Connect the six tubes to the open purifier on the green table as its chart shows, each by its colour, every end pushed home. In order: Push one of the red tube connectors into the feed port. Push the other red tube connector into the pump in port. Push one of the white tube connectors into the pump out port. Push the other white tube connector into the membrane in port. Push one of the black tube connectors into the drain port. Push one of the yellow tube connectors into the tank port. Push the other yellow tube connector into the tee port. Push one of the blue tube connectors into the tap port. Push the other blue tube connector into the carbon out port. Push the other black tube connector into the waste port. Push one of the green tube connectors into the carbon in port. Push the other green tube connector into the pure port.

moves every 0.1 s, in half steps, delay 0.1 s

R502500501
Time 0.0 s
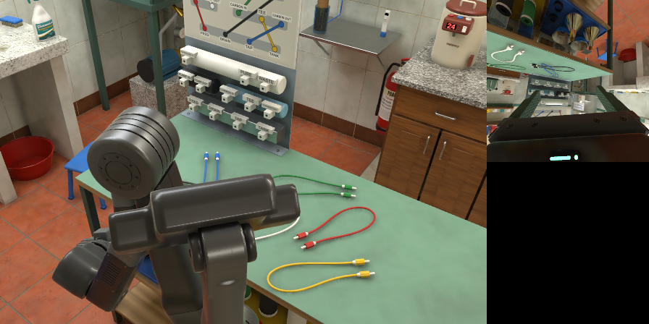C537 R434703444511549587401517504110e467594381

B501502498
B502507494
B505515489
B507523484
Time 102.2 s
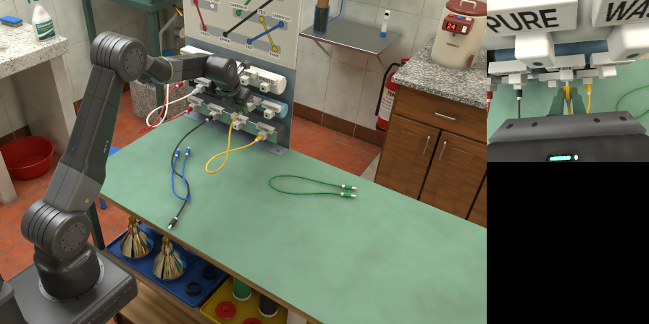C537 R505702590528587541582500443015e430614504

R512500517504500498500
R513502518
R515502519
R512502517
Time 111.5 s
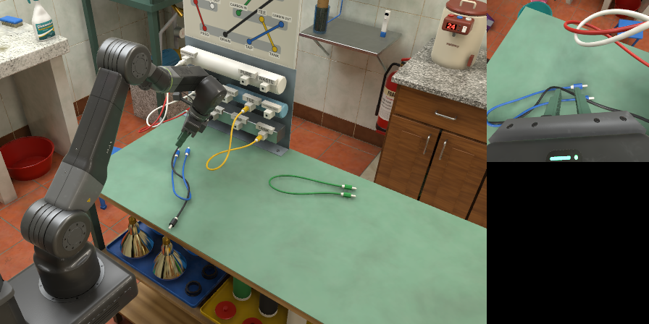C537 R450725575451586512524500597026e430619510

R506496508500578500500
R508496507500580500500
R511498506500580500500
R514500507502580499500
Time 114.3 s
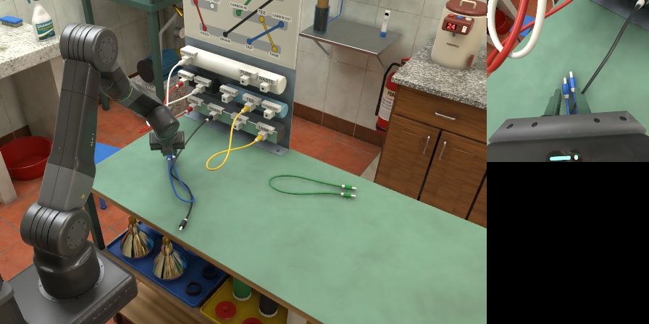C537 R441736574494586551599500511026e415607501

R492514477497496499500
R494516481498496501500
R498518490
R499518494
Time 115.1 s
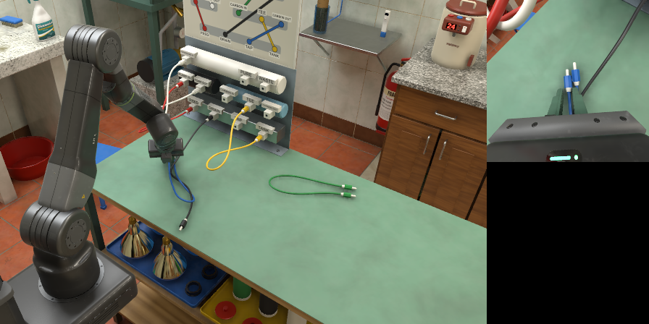C537 R441741571494586550599499513005e416609503

hold
hold
R495506498
R483502492
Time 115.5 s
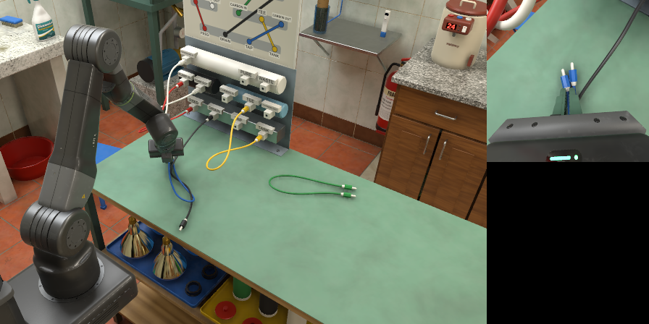C537 R441741571494586550599499513005e416609503

R471500489
R466498489
R466500487
R468504488
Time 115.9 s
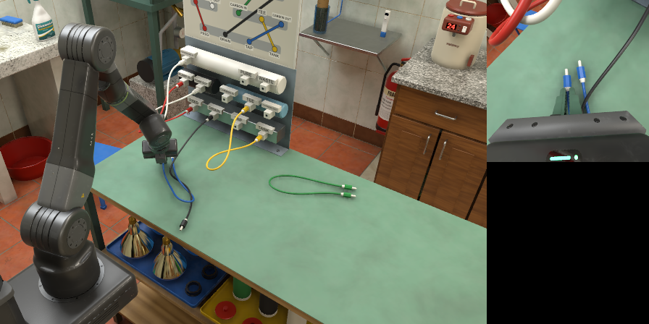C537 R435741569494587550599499513005e414608502

R473506488499500503523
R483504492
R492504497500498500500
hold
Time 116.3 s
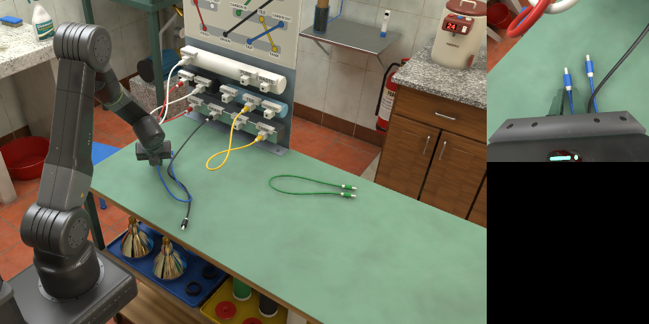C537 R431742567493587550599500513026e411607502

R499496498
R499480498
R500466500
R501464506
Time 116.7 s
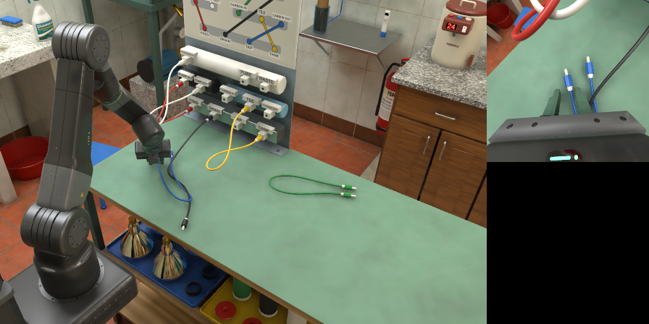C537 R430739568493587550599500514028e411607501

R501472513
R500484511
hold
hold
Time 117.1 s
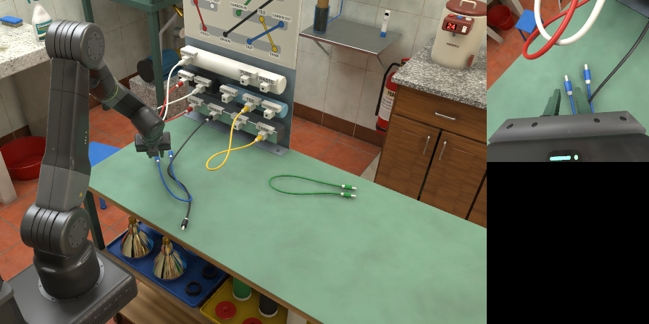C537 R430735570493587549599500514028e409604498

hold
R500508504500488500504
R502518510500478500500
R503524512500480500500
R498522510500486500500
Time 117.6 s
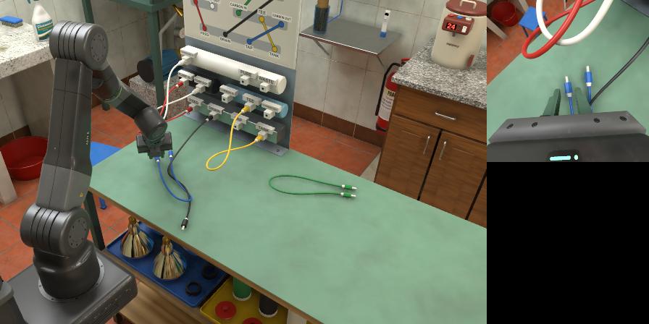C537 R431737571489587549598500522028e411606500

R497518508
R499516507500498500500
R497510503
hold
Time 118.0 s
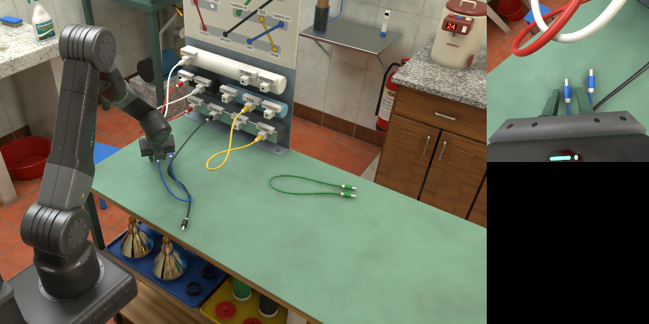C537 R431742574486587548596500528032e413609505

hold
R501498497500500500468
hold
hold
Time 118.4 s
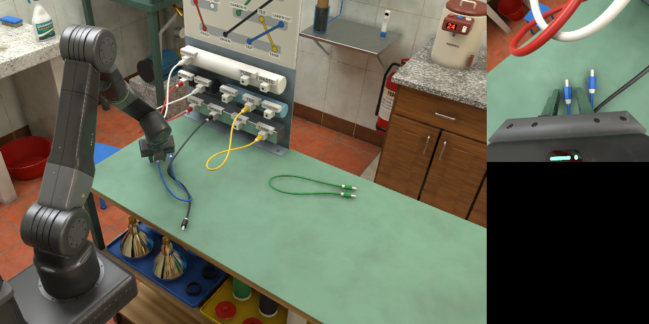C537 R430742574486587548596500528032e413610506

hold
hold
hold
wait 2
R503472488
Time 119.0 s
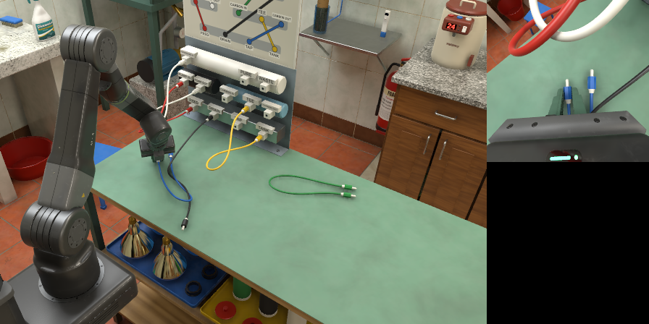C537 R430742574486587547596500528016e413610506

R507442477
R510422474500502500500
R513412481500506500500
R517398490498510501500
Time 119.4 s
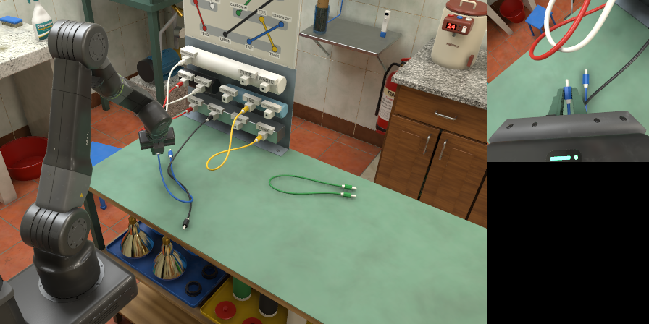C537 R433726569487587548596500526016e410601492

R520386495498512501500
R522380501499514498500
R523380503499516498500
R523380503498516501500
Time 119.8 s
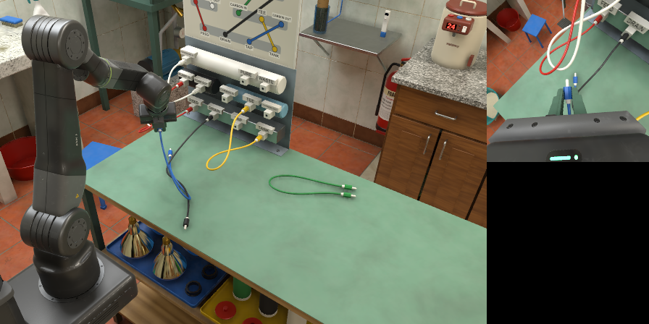C537 R438701569492587548599500516015e404594476

R523380503498516501500
R523380503497516499500
R523380503497516499500
R523380503500516500500
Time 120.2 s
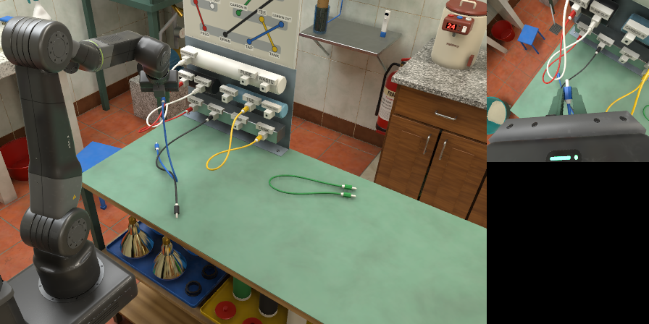C537 R442677570498588547600500505015e402592468

R525380502500516500500
R530382498498516501500
R539386494498518501500
R556396484498520501500
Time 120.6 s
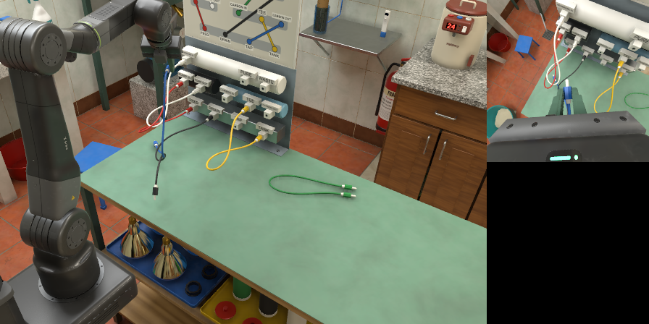C537 R448651570503589546600500492015e400591463

R572410470499522498500
R589434458500524500500
R600456449500524500500
R606480444499522498500
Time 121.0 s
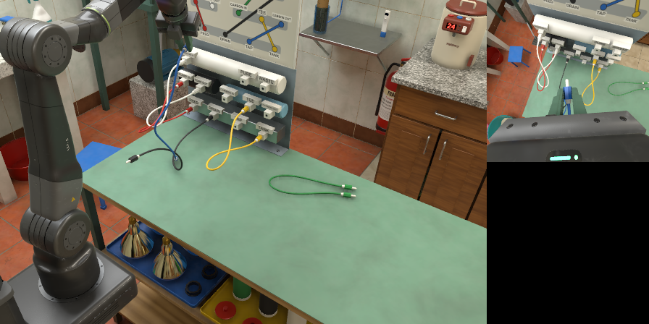C537 R466634563511589545597501475015e403591463

R605502442501522497500
R600534449500524496500
R585564460499524492500
R553592485498520490500
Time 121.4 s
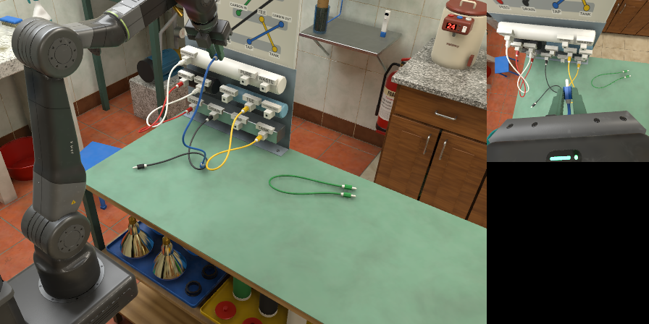C537 R490639550522588542590498457015e409592464

R517610508497514488500
R491616524495510489500
R475616531495506489500
R469614534495504489500
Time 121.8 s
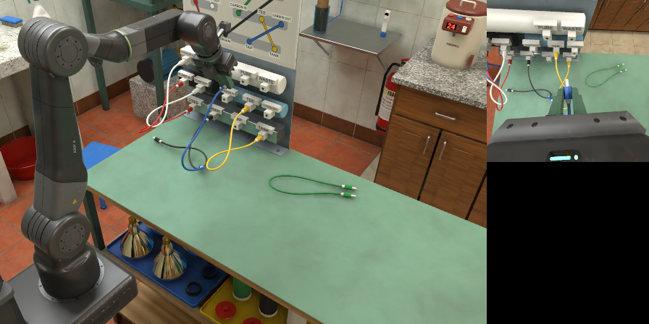C537 R492661554531587537586491450015e409592466

R467610534496504491500
R468610536496504491500
R468610536498504490500
R467610534498506490500
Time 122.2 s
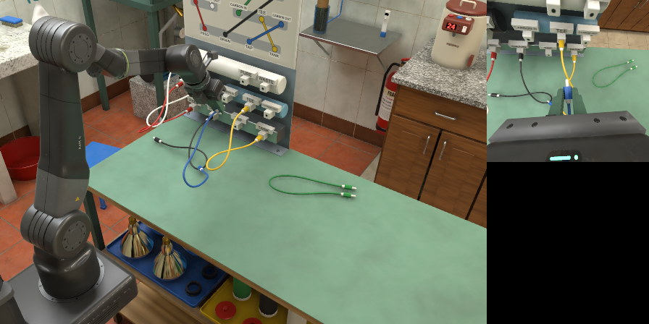C537 R485689563540586532583482447015e411596479

R469608534496504491500
R479604542496504491500
R492596550497504493500
R507578556498502495500
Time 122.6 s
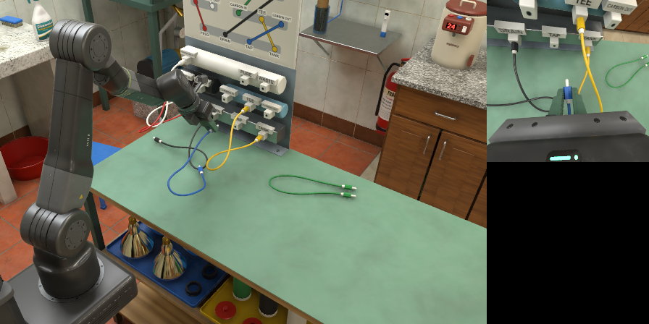C537 R480712572547584528579474445015e415605497

R522558558
R532542562
R539530562
R536522552
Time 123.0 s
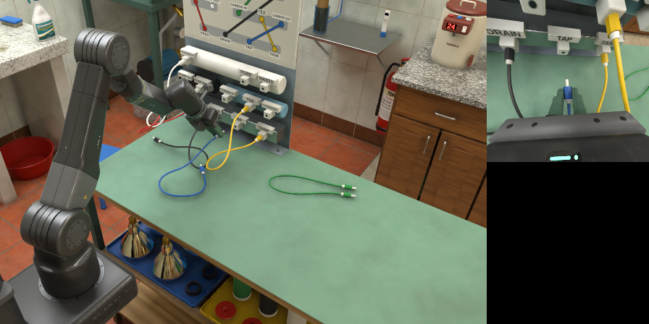C537 R487723586547584527579473445015e421616511

R528514538501502497500
R515504519
R504498505
hold
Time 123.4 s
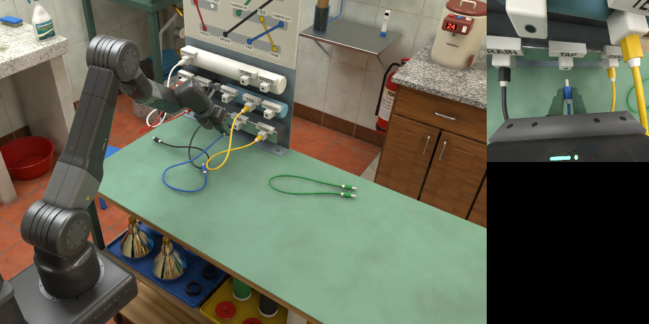C537 R491725592549583527578472444015e423620515

hold
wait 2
R506500508
R514500518500498500500
R514500518
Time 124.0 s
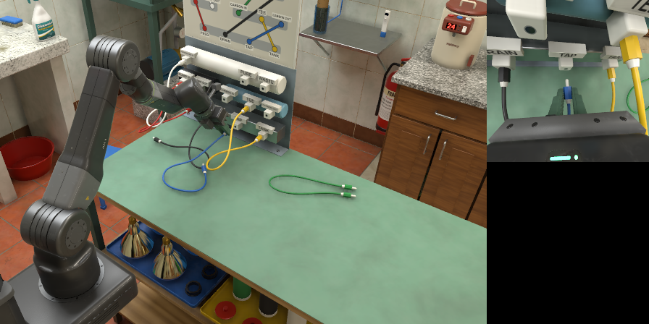C537 R492726593548583527578472444015e424622517

R510496513
R507496510500500500500
R509498509
R509498509
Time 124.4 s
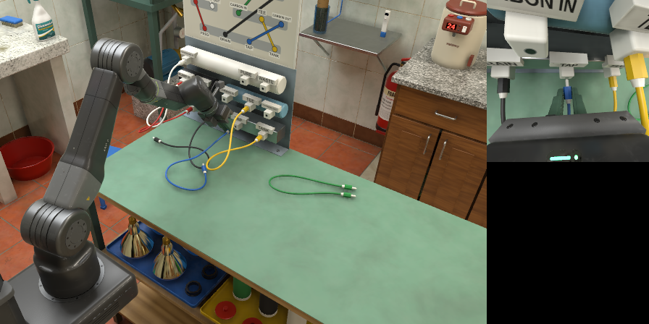C537 R494725597548583527579472445015e425624518

R509498511
R510498513
R512500517
R512502517504500498500
